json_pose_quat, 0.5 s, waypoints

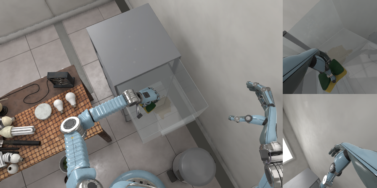R 548 -212 1188, 27 82 -50, 96 -23 14, 108, tips 16 23 126, 25 155 127, 7 155 127, -11 156 122, -28 156 103. L 589 121 693, -20 18 -96, -74 62 27, 42, tips 16 -56 128, 25 -116 128, 6 -114 127, -11 -110 123, -28 -112 106. Camera 229 39 1899, 31 11 -94, 32 -95 0
{"right": {"position": [0.548, -0.212, 1.188], "rotation": [0.260, -0.657, -0.562, -0.429], "gripper": 0.108, "thumb": [0.016, 0.023, 0.126], "index": [0.025, 0.155, 0.127], "middle": [0.007, 0.155, 0.127], "ring": [-0.011, 0.156, 0.122], "little": [-0.028, 0.156, 0.103]}, "left": {"position": [0.589, 0.121, 0.693], "rotation": [0.055, 0.417, -0.899, -0.125], "gripper": 0.042, "thumb": [0.016, -0.056, 0.128], "index": [0.025, -0.116, 0.128], "middle": [0.006, -0.114, 0.127], "ring": [-0.011, -0.110, 0.123], "little": [-0.028, -0.112, 0.106]}}

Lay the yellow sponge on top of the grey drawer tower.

{"right": {"position": [0.547, -0.213, 1.188], "rotation": [0.259, -0.658, -0.562, -0.429]}, "left": {"position": [0.589, 0.078, 0.756], "rotation": [0.055, 0.402, -0.905, -0.124], "gripper": 0.028, "thumb": [0.016, -0.059, 0.127], "index": [0.024, -0.113, 0.127], "middle": [0.006, -0.113, 0.127], "ring": [-0.011, -0.110, 0.122]}}
